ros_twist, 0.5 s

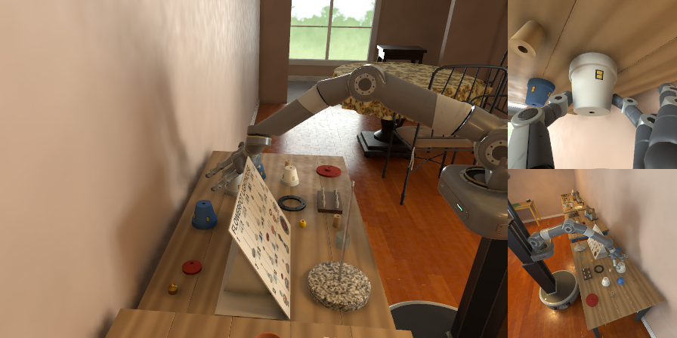R 812 -364 73, 33 -49 -81, 83 56 0, 64, tips 0 -45 176, 30 116 164, 0 42 178, -30 116 164. Base. Camera 656 989 759, 6 -90 -43, -100 -7 1

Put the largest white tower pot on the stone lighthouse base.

twist: {linear: {x: 0.000, y: 0.001, z: 0.027}, angular: {x: 0.00, y: 0.00, z: 0.00}}
gripper: {position: 0.049}
thumb: {thumb_x: 0.000, thumb_y: 0.000, thumb_z: 0.000}
index: {index_x: 0.000, index_y: -0.023, index_z: 0.015}
middle: {middle_x: 0.000, middle_y: 0.000, middle_z: 0.000}
ring: {ring_x: 0.000, ring_y: -0.023, ring_z: 0.015}
cmd_vel: {linear: {x: 0.000, y: 0.000}, angular: {z: 0.000}}
